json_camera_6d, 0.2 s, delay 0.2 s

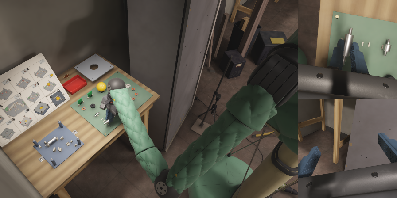R 513 122 1576, -98 -6 20, 12 -94 32, 110. L -207 104 1277, -26 78 57, -71 -55 43, 14. Base. Camera 1983, 3 -63 -78
{"right": {"position": [0.513, 0.122, 1.576], "rotation": [-0.167, -0.337, -0.927, 0.120, -0.940, 0.320], "gripper": 0.110}, "left": {"position": [-0.207, 0.104, 1.277], "rotation": [-0.653, 0.297, -0.697, -0.713, -0.551, 0.433], "gripper": 0.014}, "base": [0.000, 0.000, 0.000]}

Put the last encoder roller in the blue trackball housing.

{"right": {"position": [0.512, 0.122, 1.575], "rotation": [-0.168, -0.337, -0.927, 0.120, -0.940, 0.320], "gripper": 0.110}, "left": {"position": [-0.269, 0.095, 1.212], "rotation": [-0.900, 0.033, -0.435, -0.336, -0.689, 0.642], "gripper": 0.000}, "base": [0.000, 0.000, 0.000]}
